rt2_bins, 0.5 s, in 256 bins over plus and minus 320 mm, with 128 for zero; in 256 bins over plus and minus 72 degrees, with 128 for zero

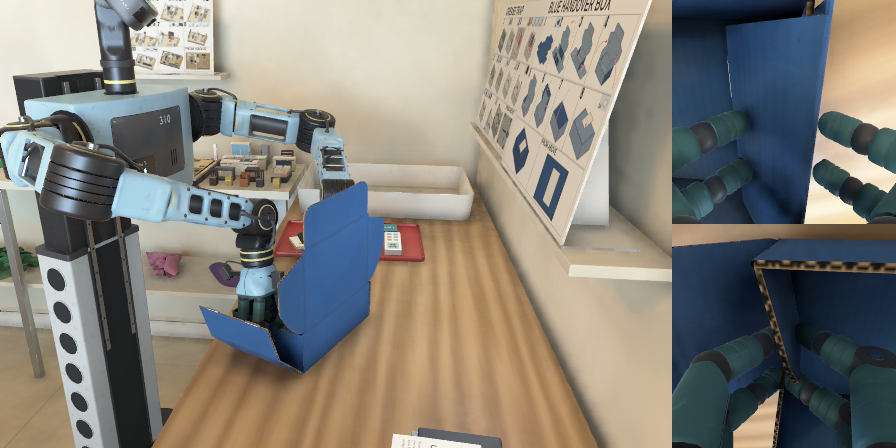R 448 -114 48, 15 -13 -98, 11 99 -11, 0, tips 19 -1 129, 19 14 132, -19 6 128, -19 -8 129. L 480 110 36, -2 -6 -100, 9 99 -6, 39, tips 19 27 112, 19 -28 112, -19 -28 113, -19 27 112. Base. Camera 932 -855 592, -39 85 -35, 91 42 1

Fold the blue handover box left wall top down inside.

0 128 128 128 128 128 128 255 128 128 128 128 128 128 128 126 127 128 128 128 128 129 125 130 128 128 175 128 126 127 128 128 128 128 128 128 128 126 127 128 128 128
